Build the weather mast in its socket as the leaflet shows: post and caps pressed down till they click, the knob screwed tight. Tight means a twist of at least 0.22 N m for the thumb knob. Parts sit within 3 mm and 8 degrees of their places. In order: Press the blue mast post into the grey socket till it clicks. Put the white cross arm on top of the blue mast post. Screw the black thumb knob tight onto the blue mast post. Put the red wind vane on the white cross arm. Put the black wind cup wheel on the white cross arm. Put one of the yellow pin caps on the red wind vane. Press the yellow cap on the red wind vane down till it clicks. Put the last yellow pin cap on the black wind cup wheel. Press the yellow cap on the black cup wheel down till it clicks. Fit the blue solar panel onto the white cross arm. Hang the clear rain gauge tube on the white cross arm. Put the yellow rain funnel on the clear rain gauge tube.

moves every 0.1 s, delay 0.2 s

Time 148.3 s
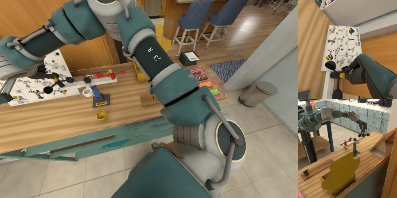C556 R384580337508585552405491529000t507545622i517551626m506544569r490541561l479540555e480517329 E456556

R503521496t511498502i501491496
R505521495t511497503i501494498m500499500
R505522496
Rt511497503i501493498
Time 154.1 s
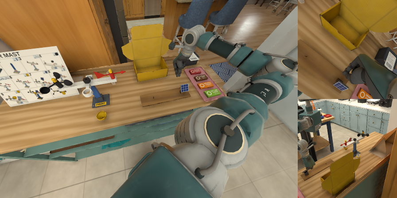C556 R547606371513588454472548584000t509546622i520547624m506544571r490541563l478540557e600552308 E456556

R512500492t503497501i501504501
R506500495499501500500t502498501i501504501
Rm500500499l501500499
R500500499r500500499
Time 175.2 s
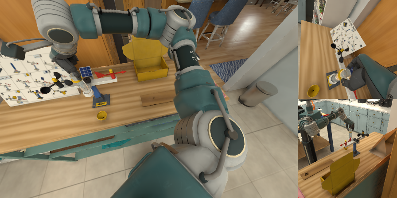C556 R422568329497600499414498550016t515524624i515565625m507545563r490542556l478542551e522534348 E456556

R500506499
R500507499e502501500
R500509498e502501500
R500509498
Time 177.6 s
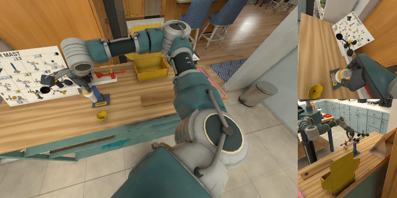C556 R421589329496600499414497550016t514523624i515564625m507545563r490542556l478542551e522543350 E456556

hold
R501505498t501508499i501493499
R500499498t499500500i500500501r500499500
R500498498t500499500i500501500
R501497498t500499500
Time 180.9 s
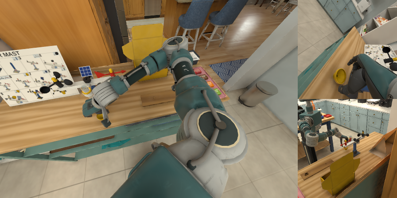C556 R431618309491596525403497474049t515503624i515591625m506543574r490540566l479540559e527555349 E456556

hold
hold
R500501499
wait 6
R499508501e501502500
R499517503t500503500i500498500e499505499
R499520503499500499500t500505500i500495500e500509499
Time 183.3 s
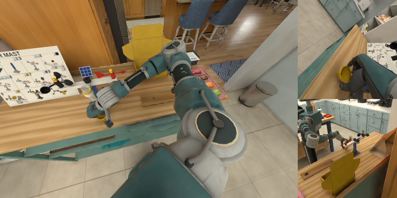C556 R431627311492597524403498474032t515513624i515578626m506543573r490540565l479540558e526559349 E456556

Rm500500497r500500497l501501498
R500498499m500500497l501501498
R500492498m500500497r500500497l501501498
R500485497m500500497l500500498
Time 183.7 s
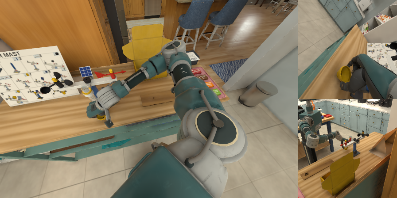C556 R431627311492597524403498474032t515514624i515578626m506543569r490540561l479540555e526559349 E456556

R500478495500501500500m500500497r500501497l500500498
R499472492500502500500
R497463488500504500500m500500497r500501498l500501498
R496454487500506500500
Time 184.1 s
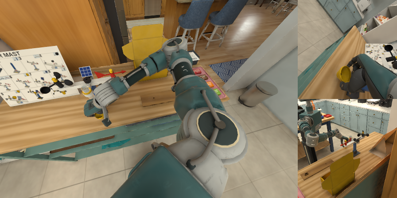C556 R431618309492597524403498476032t515514624i515577626m506543566r490541558l479541553e526555349 E456556

R495448488500508500500i500491499m500501498r499501498e489469500
R494445491500509500500
R492444498500511499500
R490446507500512499500
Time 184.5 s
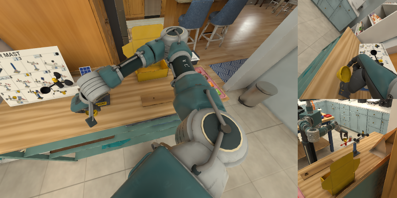C556 R429597305494597524401497486032t515514624i515578626m506544563r490542556l478542551e521543349 E456556

R489451518500514500500e496472495
R490457527500515500500
R492466532500514500500
R494476533501512500500
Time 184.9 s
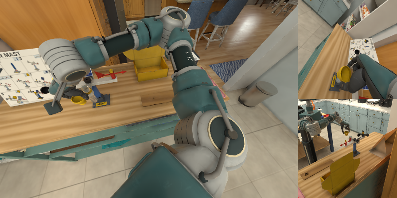C556 R425576313500597524400498507032t515514624i515578626m506544563r490542556l478542551e518531347 E456556

R496489528501510500500
R497499521501508500500
R498509512501506500500
R499513504501504500500
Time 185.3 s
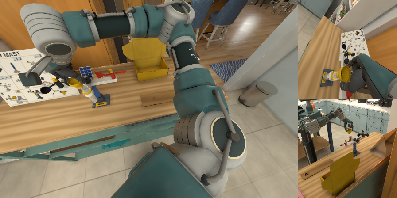C556 R423570326504597524402498522032t515514624i515578626m506544563r490542556l478542551e519530347 E456556

R500510500
hold
hold
hold
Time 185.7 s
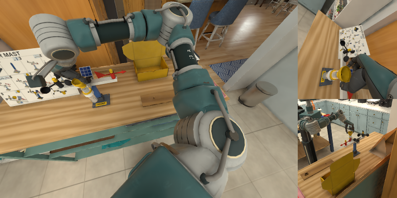C556 R422574327505597524403498526032t515514624i515578626m506544563r490542556l478542551e519531347 E456556

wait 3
R499500498
R498502499
R498504499499500500500
R499505499
R500504499
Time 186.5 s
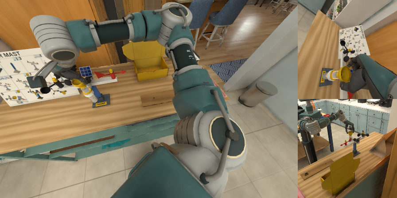C556 R422575328505597524403498525032t515514624i515578626m506544563r490542556l478542551e518532347 E456556

R500504498
R500504498
R500505498
R500505499e502499500
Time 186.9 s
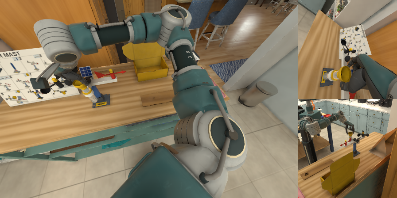C556 R422577327504597524403498525032t515514624i515578626m506544563r490542556l478542551e518533347 E456556

R500504499e502499500
R500504498
R500505498
hold
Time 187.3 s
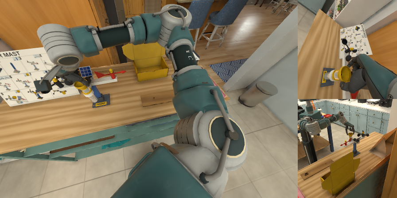C556 R422579328504597524403498525032t515514624i515578626m506544563r490542556l478542551e519533347 E456556

R500499498
hold
R500500499
hold
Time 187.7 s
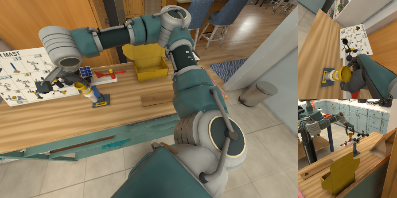C556 R422579328504597524403498525032t515514624i515578626m506544563r490542556l478542551e519533347 E456556

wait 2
R500499498t500508499m500501500r500501500
Rt500504500i501496500
Rt500499500i500501500m500499500r500499500
R500497498i500501500m500499500r500499500
R499490496t500498500i500502500
R499482494t500498500i500502500
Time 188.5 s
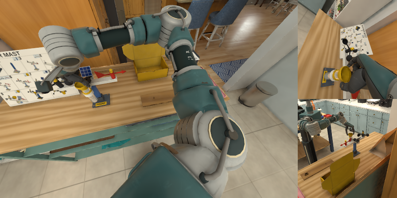C556 R422579327504597524403498525034t514512624i515579626m506544563r490541556l478542551e519533347 E456556

R500481494t500496500i500504500
R503482495t500493500i500509500m500499505r500499504l500499501
R510479497t500495500i500507500m500500506l501498505
R520476499m500501507r500499507l500499504
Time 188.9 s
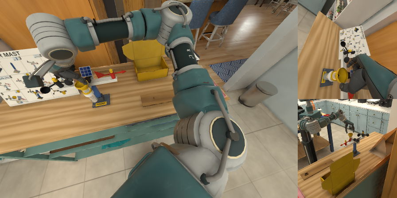C556 R422572326504597524403498525041t514508624i515584626m506544564r490541557l478541551e518530347 E456556

R531475502m500500506l500499503
R540476505m500500505r500500504l500500502e542494499
R544479507r500500502
R544483508500500500500r500500502l500500502
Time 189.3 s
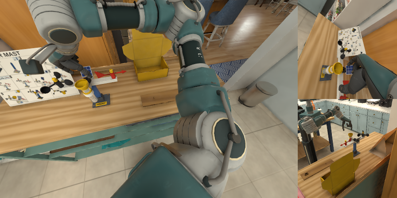C556 R434561328504597524403498525045t514505624i515588626m506544573r490540564l478540556e531527346 E456556

R539486507m500500501
R532488505l500500502
R523490503
R516492502l501500501
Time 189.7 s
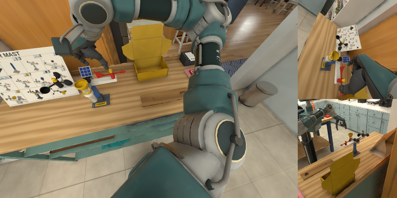C556 R451555332504597524403497526046t514505624i515588626m506544574r490540566l478540558e547529344 E456556

R508496500
R502499499499500500500
hold
hold
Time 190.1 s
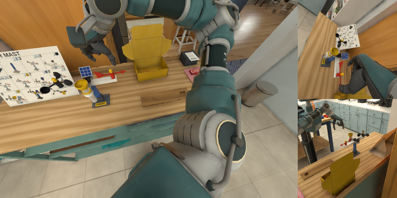C556 R455553333504597524403498526046t514505624i515588626m506544574r490540566l479540559e552530344 E456556

R500499498
hold
hold
hold
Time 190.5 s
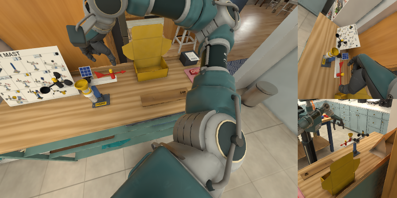C556 R456553333504597523403498526046t514505624i515588626m506544574r490540566l479540559e552530344 E456556

hold
hold
hold
hold
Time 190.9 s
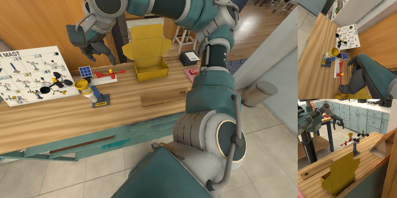C556 R456553333504597523403498526046t514505624i515588626m506544574r490540566l479540559e552530344 E456556

done
